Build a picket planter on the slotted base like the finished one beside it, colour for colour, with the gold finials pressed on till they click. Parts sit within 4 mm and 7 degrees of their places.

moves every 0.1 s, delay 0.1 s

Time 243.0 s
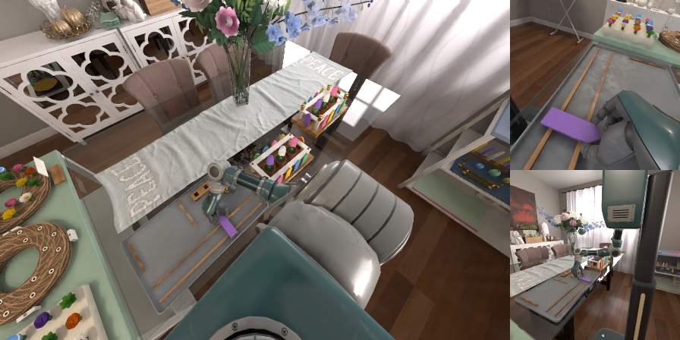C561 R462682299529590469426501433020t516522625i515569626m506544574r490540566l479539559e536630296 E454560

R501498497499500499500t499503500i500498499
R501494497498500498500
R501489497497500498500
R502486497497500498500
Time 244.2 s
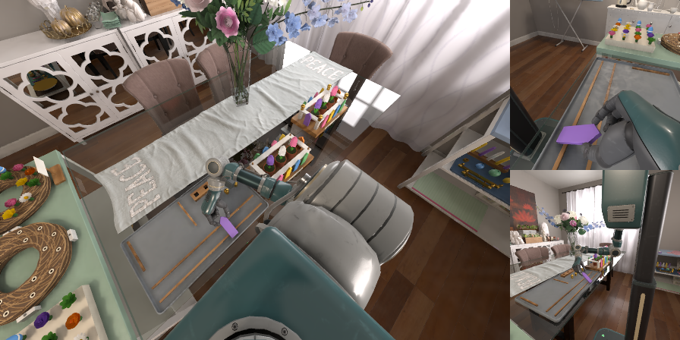C561 R466671294536585461426500433019t515523625i515569625m506544573r490540565l479539559e537629297 E454560

hold
Rt502507499i501494499m500500499l500501499
R500497499t502511498i501490498m500500497r500501498l500501498e503498505
R501489499501501500500t502514497i502486497r500500497l501501497e508495510
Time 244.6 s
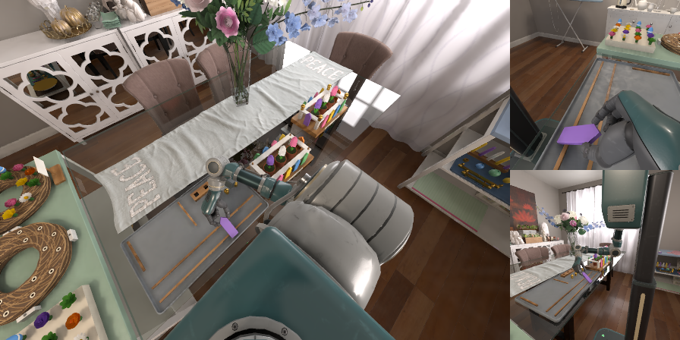C561 R466670294536585461426500433018t516523625i515568625m506544572r490540564l478540558e538629298 E454560

R503482498503503499500m500500497r500500497e513492513
R509482497507506498500t501514497m500500497r500500497l501501498e521492507
R515487497511509498500m500500497r500500497l500500498
R517490500514512497500m500500497l500500498
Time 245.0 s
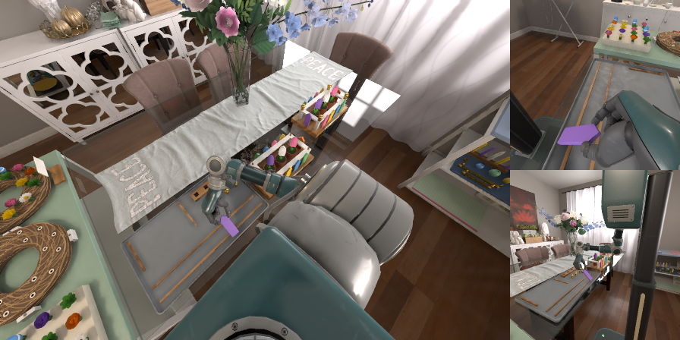C561 R469664294535587466421508439017t516524625i515568625m507544568r490540560l479540555e546626300 E454560

R517490504515513497500m500500497r500501497l500500498
R516490507515513497500
R515490509515512497500m500500497r500501498l500501498
R514491510515512497500
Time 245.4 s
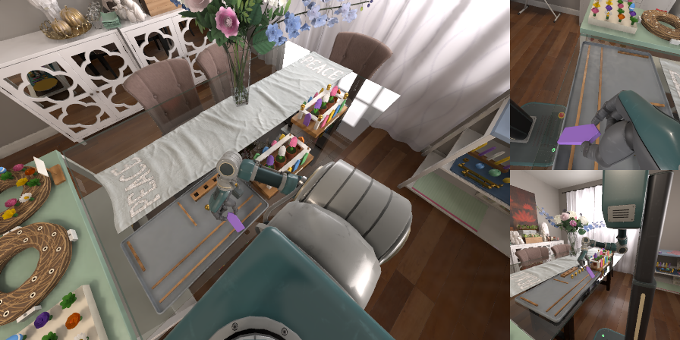C561 R475661297533591477413521456017t516524625i515568625m507544565r490541558l479540553e554624299 E454560

R513491511515513497500m500501498r500501498
R513491512515513497500
R512492513515512496500
R511492513515512496500
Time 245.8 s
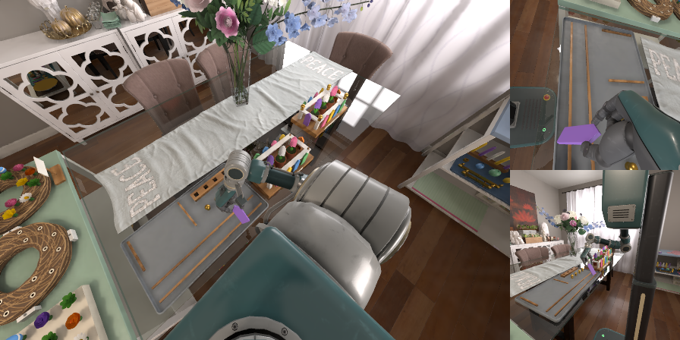C561 R481657304535593492408533481017t516524625i515568625m507545563r490542556l478541551e564620298 E454560

R510493513515512497500e510497494
R510493514515513497500e508498493
R510493514515513497500e506499495
R509493515515512497500e504499497
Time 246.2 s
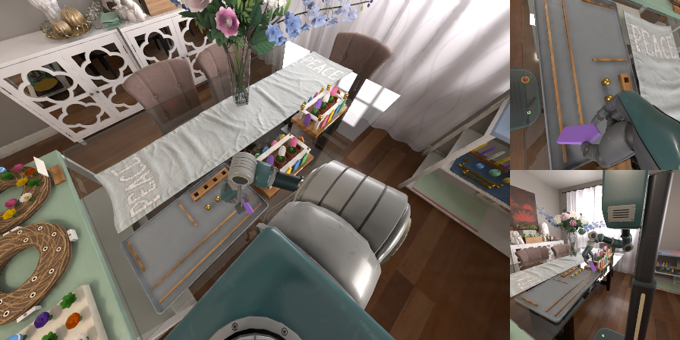C561 R485654310538592503408538503017t516524625i515568625m507545563r490542556l478541551e566619296 E454560

R508494516515512496500
R507494516516513496500
R507494516516513497500
R506495516515512497500
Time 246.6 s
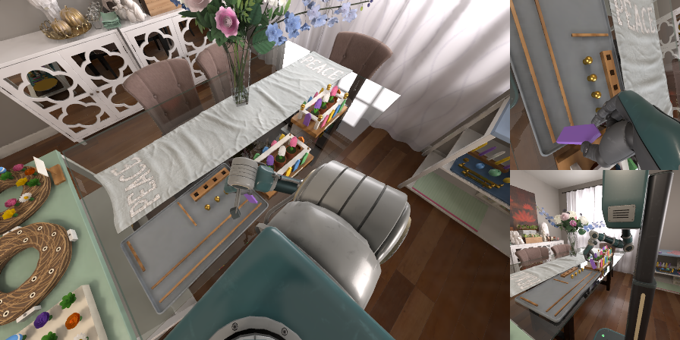C561 R489651317544588516412539528017t516524625i515568625m507545563r490542556l478541551e567619295 E454560

R505496517515512497500
R504496518515512496500e491508492
R503496518515512496500
R501497518515513497500
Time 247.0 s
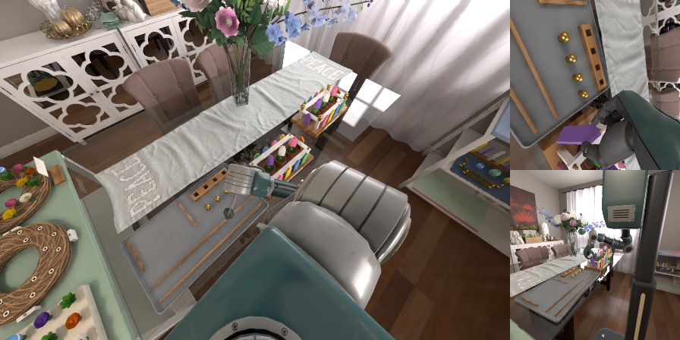C561 R491649326553581526422533553017t516524625i515568625m507545563r490542556l478541551e563622292 E454560

R499498519516513497500
R496500517514511497500
R494502514513510497500
R495506511510508498500
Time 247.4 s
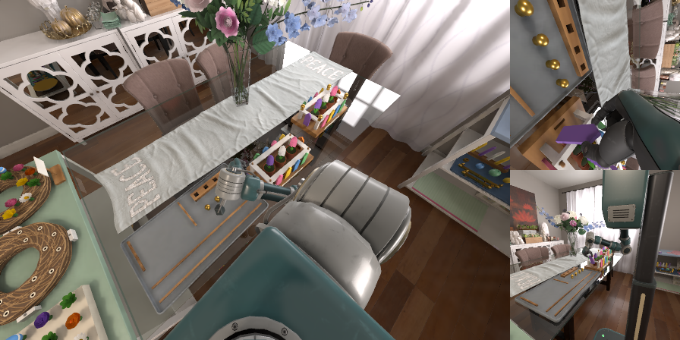C561 R491649334561573532434524572017t516524625i515568625m507545563r490542556l478541551e557625293 E454560

R498509509508505498500
R503513508504503499500
R507514507
R506509504
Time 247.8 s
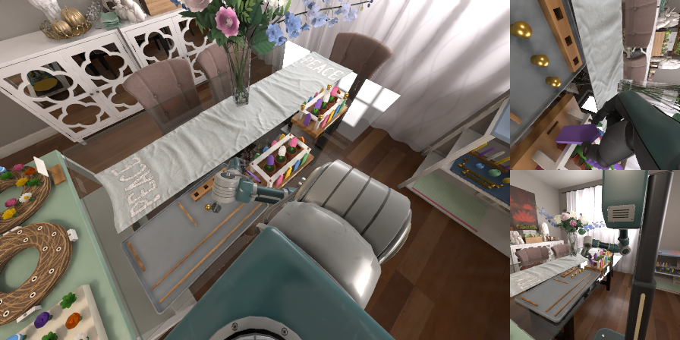C561 R492654338564570533439520577017t516524625i515568625m507545563r490542556l478541551e557625292 E454560

hold
hold
hold
hold
R502506500501498499500
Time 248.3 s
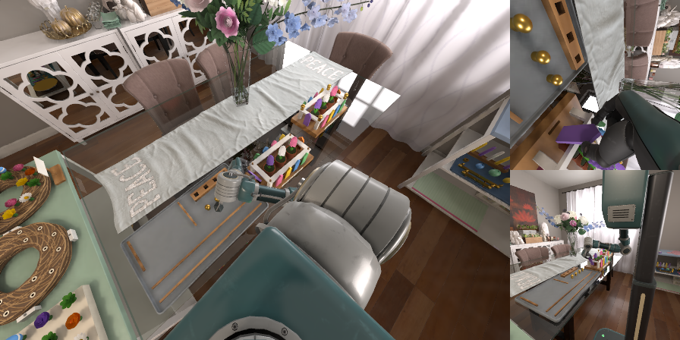C561 R492654338564570533439520577017t516524625i515568625m507545563r490542556l478541551e557625292 E454560

R503512501502496498500
R502513500
R499510498
R496507496
